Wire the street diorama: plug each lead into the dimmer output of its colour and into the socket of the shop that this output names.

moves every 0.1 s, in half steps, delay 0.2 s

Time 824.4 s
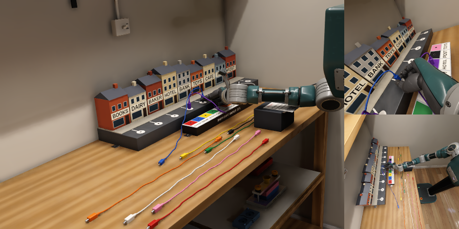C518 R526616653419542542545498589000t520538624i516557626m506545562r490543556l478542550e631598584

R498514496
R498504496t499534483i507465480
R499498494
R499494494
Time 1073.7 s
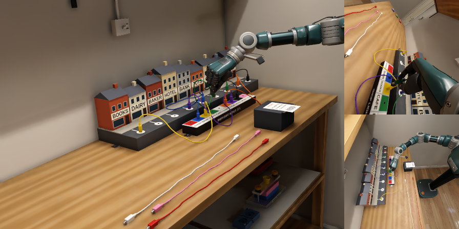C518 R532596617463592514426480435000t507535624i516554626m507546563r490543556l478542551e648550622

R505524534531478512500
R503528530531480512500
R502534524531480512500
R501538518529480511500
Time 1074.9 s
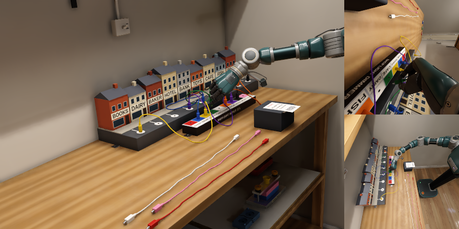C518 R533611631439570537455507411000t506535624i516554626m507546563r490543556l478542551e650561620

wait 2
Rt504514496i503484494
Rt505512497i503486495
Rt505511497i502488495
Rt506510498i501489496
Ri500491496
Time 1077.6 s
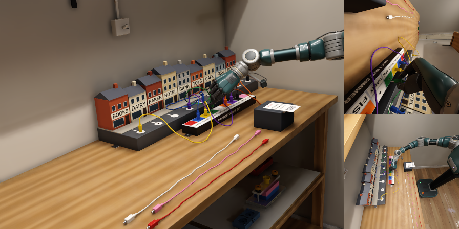C518 R533611631437571531454499411002t511533625i516555626m507543568r490541560l479540554e650563619

R501506498482500504500
R501508498490500503500
R500510500
R502510501
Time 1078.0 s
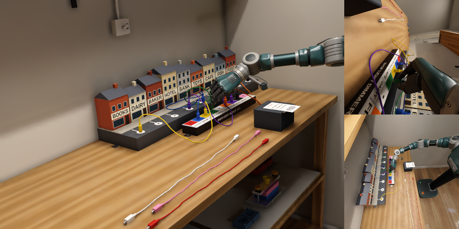C518 R533613631434573520455483412002t511533625i516555626m507543568r490541560l479540554e650568617

R502510501
hold
hold
Rt502508498
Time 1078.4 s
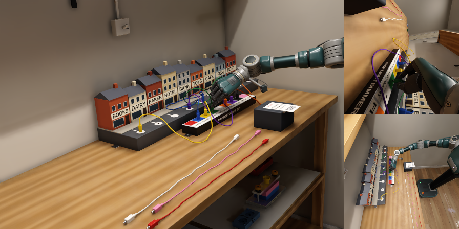C518 R533615631434572519455482413001t511533625i516555626m507543568r490541560l479540554e649570616

Rt502509497i502491497
Rt501510497i502490497m500501499r500500499l500501499
Rt501510497i502489496m500501498r500501498
Rt501511497i502488496m500500497l500501498
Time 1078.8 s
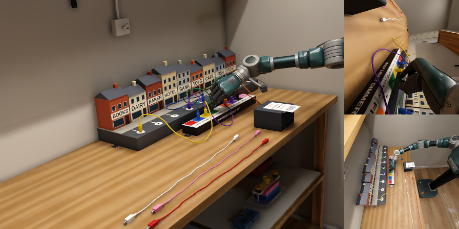C518 R533615631434572519455482413001t511534625i516555626m507543568r490541560l479540554e649570616

Rt501510497m500500497r500501498
R501502498503500500500i501489496
R500502497511500495500t502508498i501490497m500501499
R501500496520500492500i501491497e499476512
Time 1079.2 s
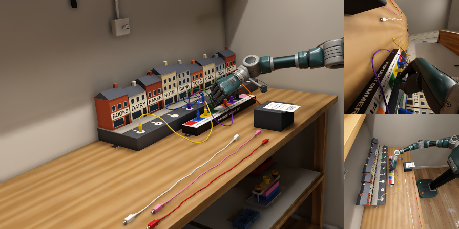C518 R533615631434572519455482413000t510534624i517555626m507544564r490542558l478541552e649570616

R501500496525500489500t503507498m500500501
R501500496524500490500i501491497m500499502r500499501l500500501
R500500497516500495500m500499502
Rt502507498i501492497m500500502r500499502l500499502
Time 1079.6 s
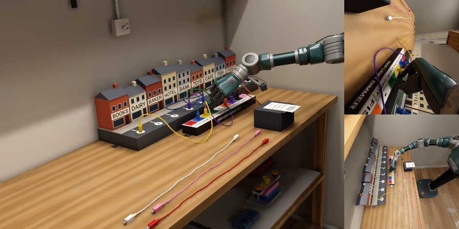C518 R533615631438573529455496411002t511534624i516556626m507545564r490543557l478541552e649566617

Rt502507499
hold
Rm500500501
hold
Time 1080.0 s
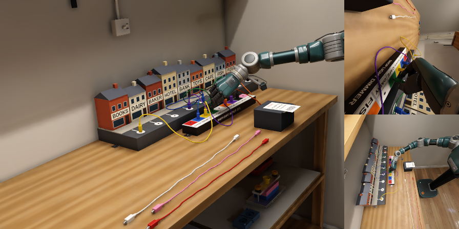C518 R533615631439572532455501411002t512533625i516556626m507544566r490541559l478540554e649564618

Rt501507498r500500501
Rl501500501
Rt500509497i502489497m500500501
Rt502519494i504479492
Rt503529488i506469485m500500499r499500499l500501499
R500502500t503532485i507466481m500500497r499501498l500501498
R502504504501500498500r500501497
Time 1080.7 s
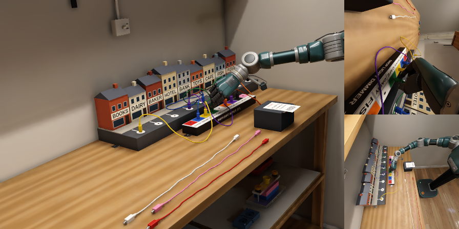C518 R533615631439572532455501411001t512534625i516556626m507544568r490541560l479540555e649564618

Rt503531486m500500497l500501498
Rm500501498r500501498l500501498
hold
Rt503530487i506465481m500500499r500501498
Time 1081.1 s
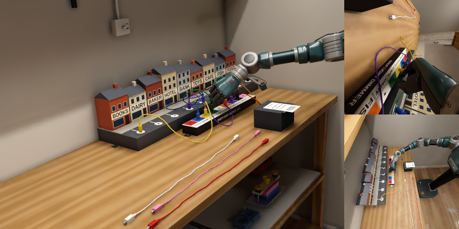C518 R533615631439572532455501411000t510536624i516556626m507544565r490542558l478541553e649564618

hold
hold
Rt502529487
hold
